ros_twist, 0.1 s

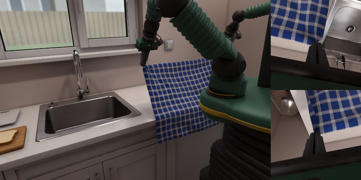R 502 -287 1187, 47 0 -88, -1 100 0, 2. L 501 310 1187, 47 0 -88, 1 100 0, 3. Base. Camera -354 761 1339, 87 -40 -30, -43 -90 -5

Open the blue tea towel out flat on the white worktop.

right_twist: {linear: {x: 0.178, y: 0.001, z: -0.141}, angular: {x: 0.00, y: -0.12, z: 0.03}}
right_gripper: {position: 0.003}
left_twist: {linear: {x: 0.179, y: -0.002, z: -0.138}, angular: {x: 0.01, y: -0.12, z: -0.01}}
left_gripper: {position: 0.005}
cmd_vel: {linear: {x: 0.000, y: 0.000}, angular: {z: 0.00}}
